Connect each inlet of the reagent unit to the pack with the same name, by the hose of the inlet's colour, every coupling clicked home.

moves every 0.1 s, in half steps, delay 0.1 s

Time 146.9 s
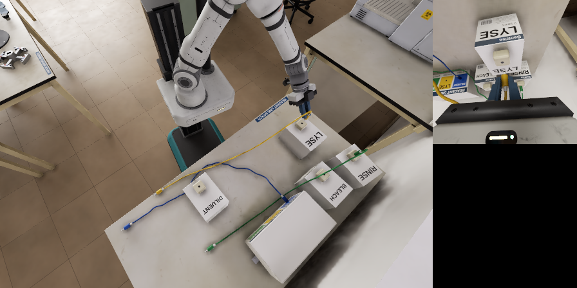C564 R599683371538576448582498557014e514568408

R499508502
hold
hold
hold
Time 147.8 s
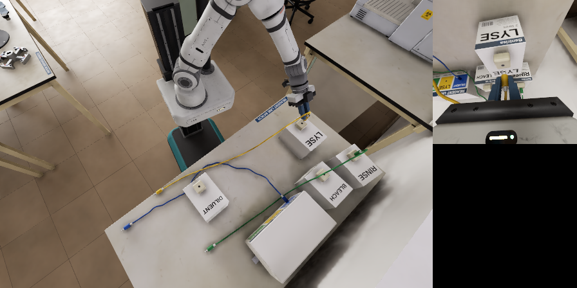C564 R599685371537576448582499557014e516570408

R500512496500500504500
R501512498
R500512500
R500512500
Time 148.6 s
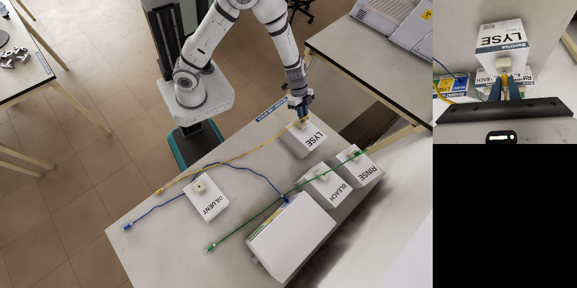C564 R599689370535578448582501557014e519572407

R499522497
R499522497503500504500
R501526498
R501532498
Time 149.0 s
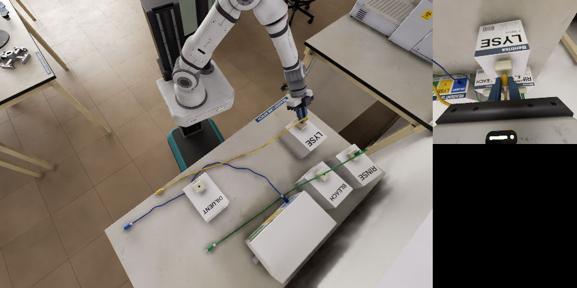C564 R599691370536578448582501557014e521572407

R500532496504500502500
R500534496504500505500
R502534496506500505500
R502528496
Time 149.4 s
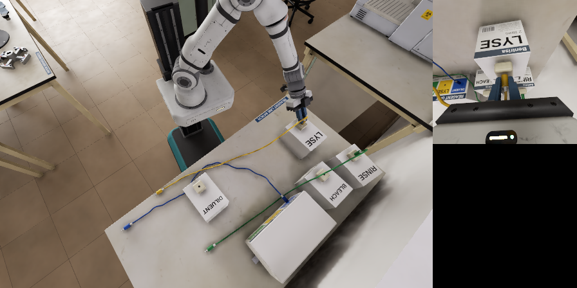C564 R599692370536577447582501557014e522573407

R499514497503500504500
R499506497
R498500499501500503500
R498496499500500500500
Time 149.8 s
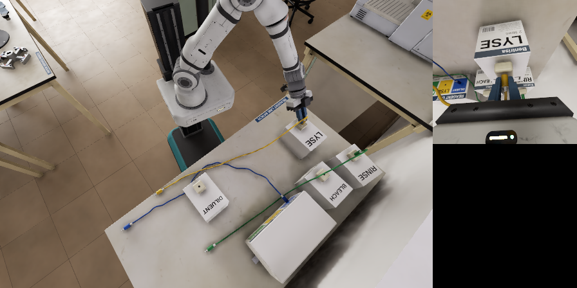C564 R599692370536577447582501557014e521573407

hold
hold
hold
R498496499500500500518
hold
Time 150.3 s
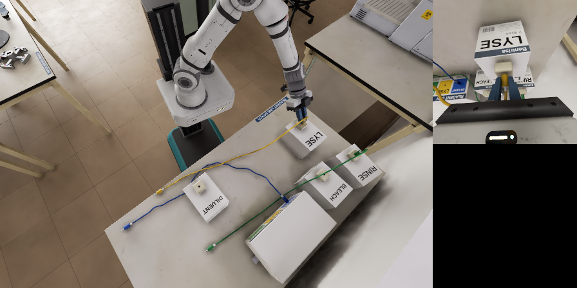C564 R599692370536578448582501557014e521573407

hold
hold
hold
hold
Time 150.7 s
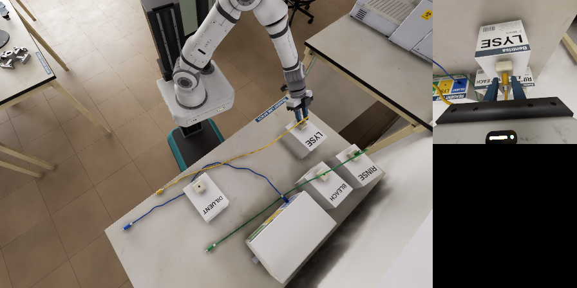C564 R598691370536577448582501557032e520572407

hold
hold
R495480509
R488458519
R482430529497492496500
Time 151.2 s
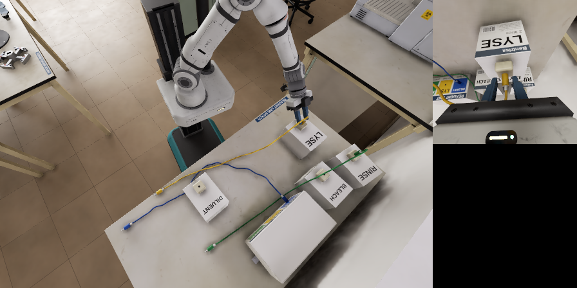C564 R598691370536578448582501557032e519572407

R480418534495482493503
R481412533493472487500
R480416526491468484500
R478426500490470485500
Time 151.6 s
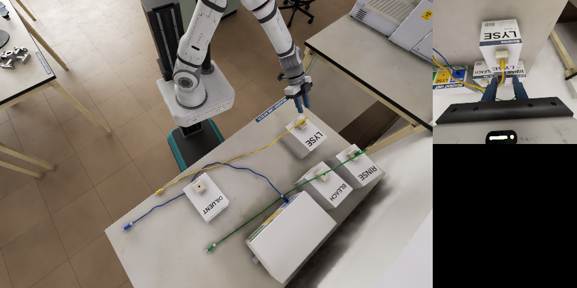C564 R595675377545574450575499566035e504564410

R475442466489474490500
R474482430489480499500
R473520409489484508500
R462544405492486516500
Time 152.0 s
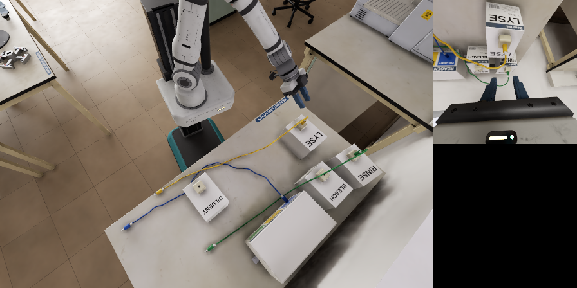C564 R590664372559567455561500579035e489559409

R446546410492486519500
R425544424495484522500
R414542436496482525500
R405540445498482526500
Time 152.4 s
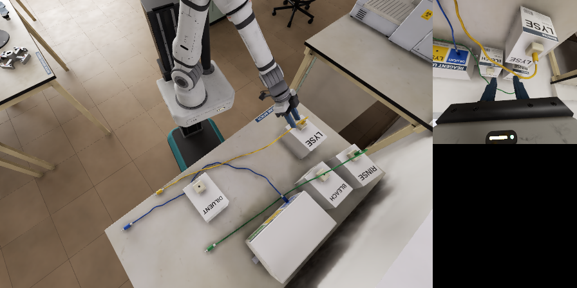C564 R578673354555572458551510585035e490560403

R399538451497482528500
R394538456498482530500
R394536460499482531500
R407528467499486529500
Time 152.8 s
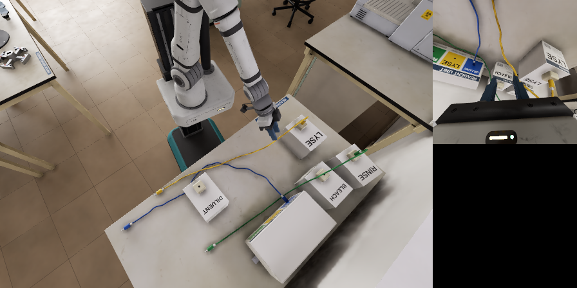C564 R558680345545582465537519591035e485559400

R423524475499488524500
R432520478499490524500
R424520476497490528500
R410520473497488532500
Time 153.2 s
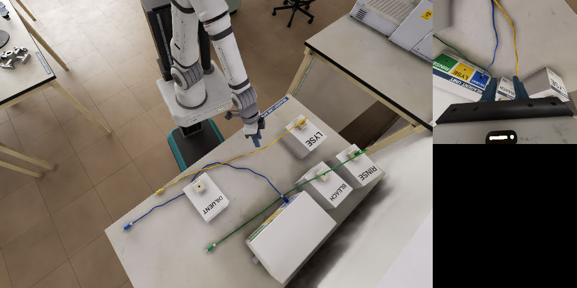C564 R542685340533589469524524594035e481559399

R401520473497486537500
R402518471496484538500
R404514472496484538500
R406512473496486538500
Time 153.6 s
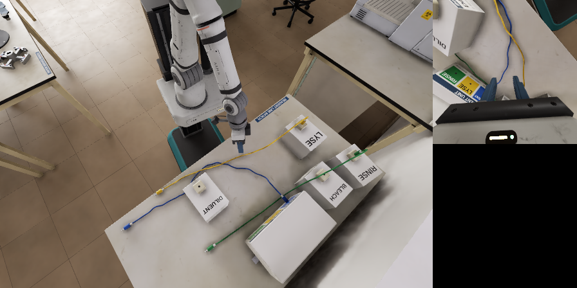C564 R523689336514594470508529595035e480559397

R406508473496486538500
R409506470494486537500
R412502470493486539500
R414498466491486538500
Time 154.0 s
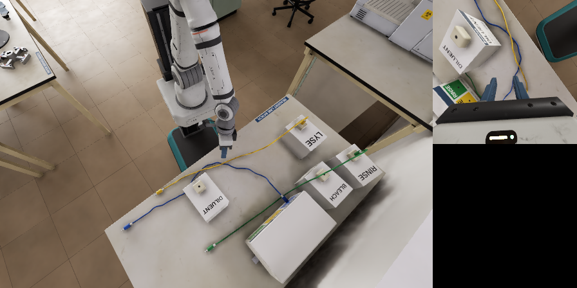C564 R503691330493594468490531594035e479559395

R415494460491486538500
R413492454491486538500
R412494452491486538500
R411496451491488538500
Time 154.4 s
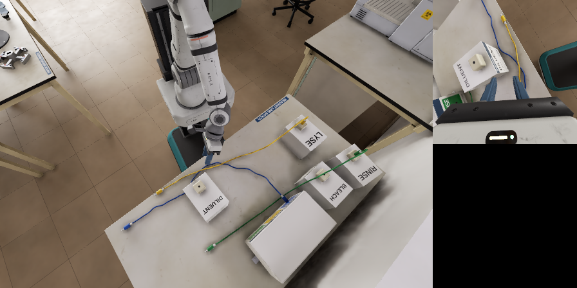C564 R485690323472588462473531591035e479560391

R407506453493488539500
R403516456496488538500
R401530461500486538500
R400542467505486539500
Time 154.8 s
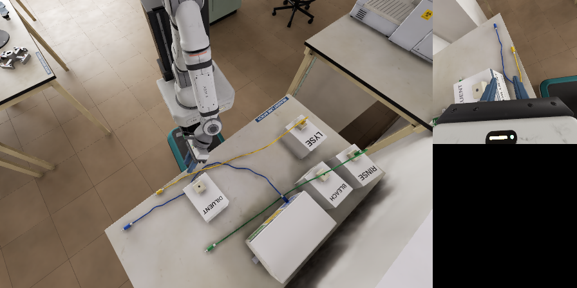C564 R466691314454577455457525587035e479563380

R403556474507486533500
R408566477509486530500
R416572471508484524500
R424576464506482519500
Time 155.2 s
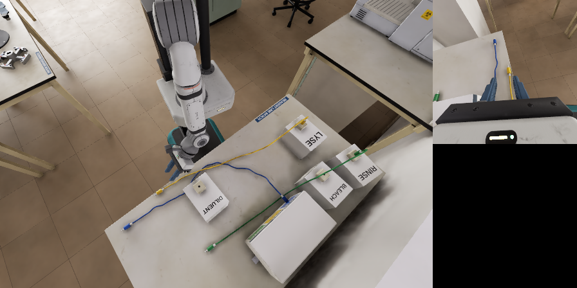C564 R446702309442567454445509583035e476572360

R442572465502484513500
R461562475503486508500
R481544485503490504500
R490528493502494501500
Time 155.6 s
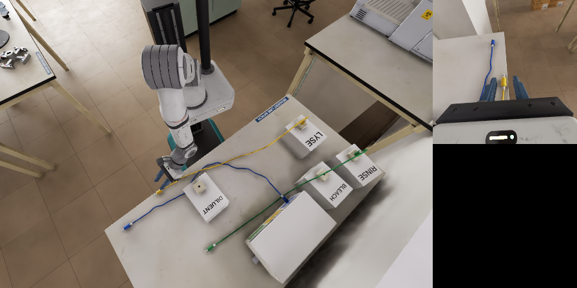C564 R434716303441563449435501576035e468586342

R497514496
hold
hold
hold
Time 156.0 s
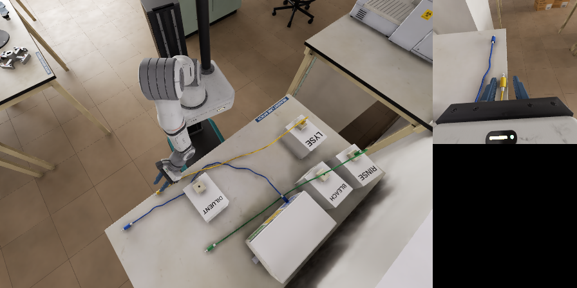C564 R433720302442563448433501575035e467590339

hold
R497516492500492500500
R497532485500486500500
R495540484502488501500
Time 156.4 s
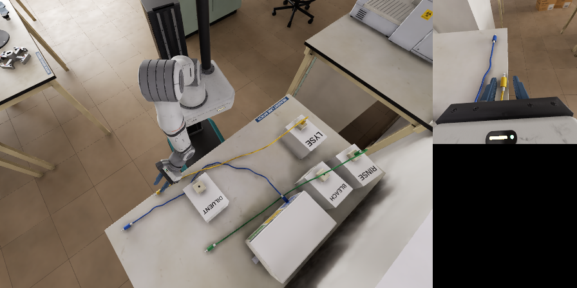C564 R432722301444563446431500572035e466590338

R496536486500492500500
R496528491
R496520495
R498510499
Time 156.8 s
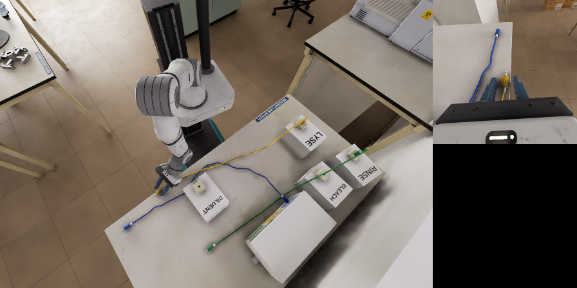C564 R431729298447563444427500569035e463598332

hold
hold
R500500500500500500465
hold
hold
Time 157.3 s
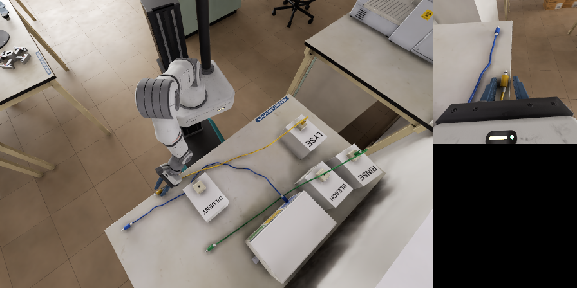C564 R431730298447563444427501569035e463599331

hold
hold
R505500494
R505500494500498500500
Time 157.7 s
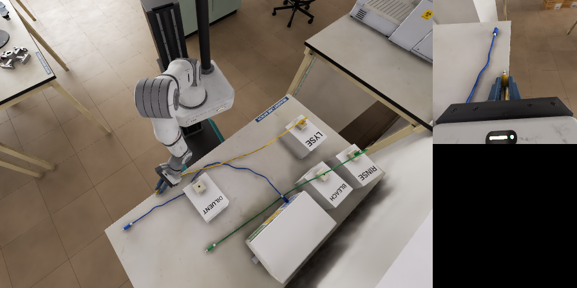C564 R431730299446563444428500569014e463599331

hold
hold
R510478498500498500500
R516454504502496501500
R518422516507496504500
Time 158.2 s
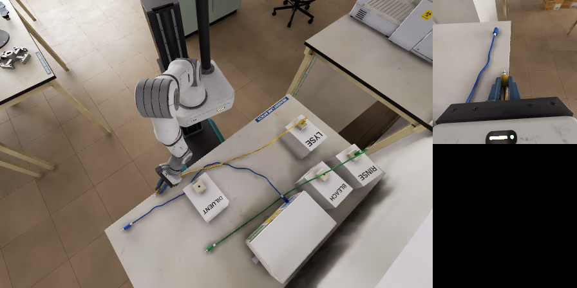C564 R431728298446563444428500569014e463598332

R520404526512496507500
R524394526513494505500
R527394526512492504500
R529392513507490499500
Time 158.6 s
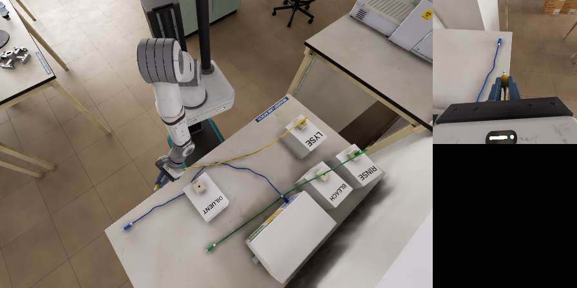C564 R436710303446565447425493566014e467580349

R535392503504490497500
R548396496501486494500
R558408497500482491500
R576434502506474489500
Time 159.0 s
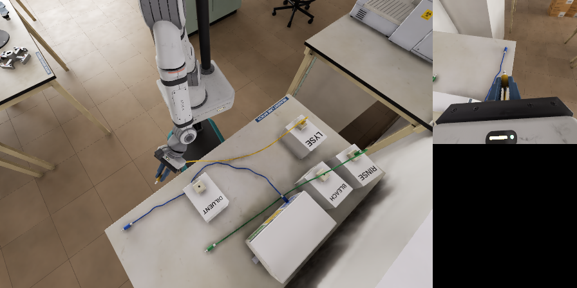C564 R443689304452568445420492560014e470564375

R592464510511468488500
R598490515515466488500
R594508520519466490500
R587518523519466490500
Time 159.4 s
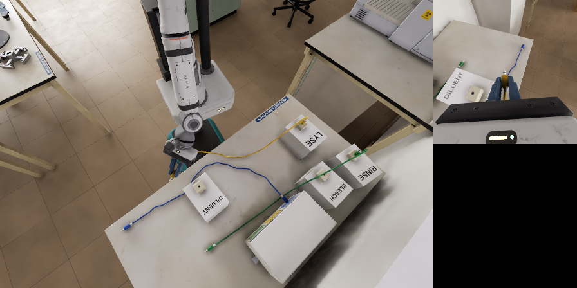C564 R460680305469575441410495542014e471559392

R585524522519466490500
R585522520517466489500
R588518513515466485500
R593510499509466482500
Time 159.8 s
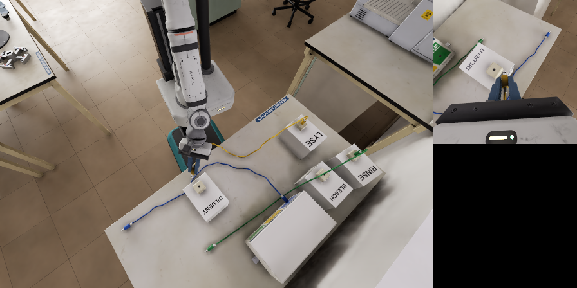C564 R478683309488583446402498519014e472559394

R595504487505464482500
R597502479502464483500
R599500475500464482500
R596504472498466483500
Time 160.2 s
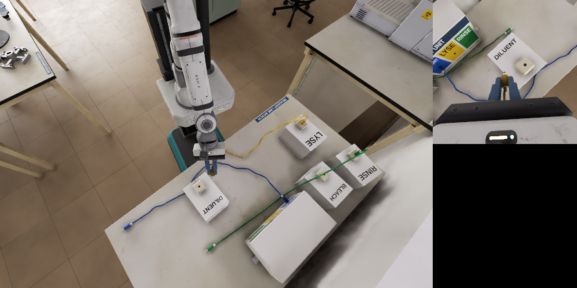C564 R497685307511586450401510495014e474560390

R594506468493468483500
R596518464491470482500
R597532461491468484500
R595548457490470485500
